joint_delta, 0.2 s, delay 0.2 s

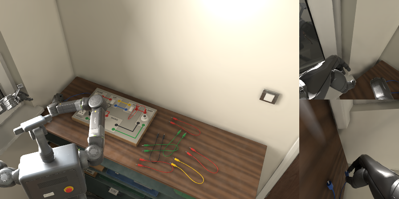R joints 112 19 -109 94 34 -78 42, 660 -95 892, 47 -63 -62, 84 53 10, 0, tips 10 37 124, 16 57 125, 7 44 67, -10 40 60, -21 39 54. L joints 128 42 -93 108 70 -70 115, 586 98 1068, 32 -56 -77, -87 -50 0, 18, tips 15 -24 124, 15 -70 125, 7 -44 74, -10 -40 66, -21 -39 60. Torso joints 169. Base. Camera -786 -246 2364, 64 -22 -74, -30 -95 2

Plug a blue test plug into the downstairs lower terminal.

R603552540567583561363500t507514496i503486495m500500496r500502497l500501498 L501500501499501499499499t500500500i500500500m500500499r500500499l500500500 T499 B500500500
